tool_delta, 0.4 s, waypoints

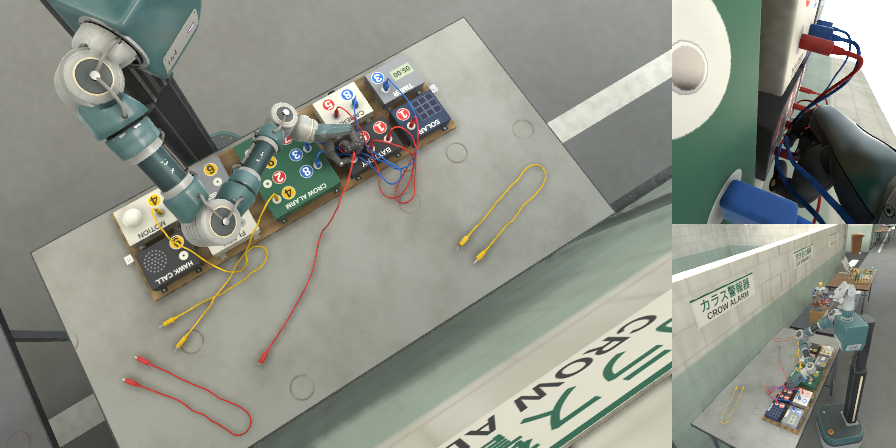R 52 1139 454, 57 49 -66, 76 0 65, 9, tips 18 30 107, 18 64 107, 7 43 71, -10 40 65, -21 39 58. Base. Camera 1187, 0 97 24, 100 0 0

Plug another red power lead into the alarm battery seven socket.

R499500483500500500507t501495499i500505500m500500502r500500501l500500501 B500500500
